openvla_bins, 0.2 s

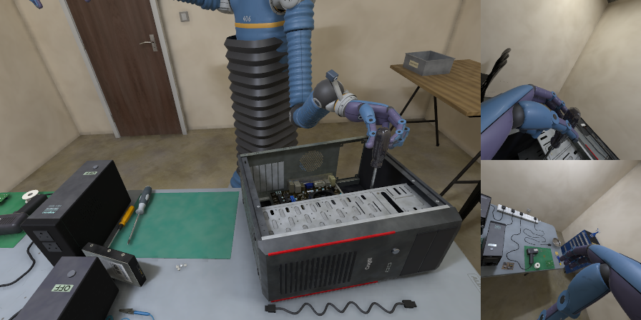R -557 -502 804, 10 83 55, -76 42 -50, 116, tips 15 -27 139, 23 111 142, 6 111 142, -11 112 137. L 314 -41 571, -16 77 -62, -96 2 27, 29, tips 15 -18 145, 24 -63 142, 6 -62 141, -10 -36 58. Camera 598, -9 -83 -55

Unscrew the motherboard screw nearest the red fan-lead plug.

128 128 128 128 128 128 255 128 128 128 128 128 128 128 128 128 128 128 128 129 132 130 133 170 155 30 128 128 128 128 128 128 128 128 128 128 128 128
